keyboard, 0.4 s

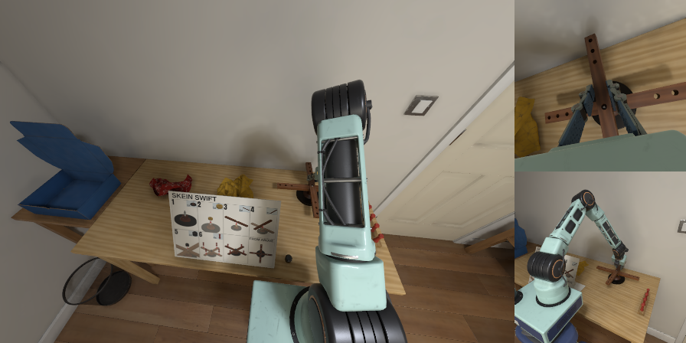R 293 677 590, -11 83 55, 98 18 -7, 30. Base. Camera 780, 0 73 69, 100 0 0

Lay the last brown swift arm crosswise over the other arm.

> f6 x28
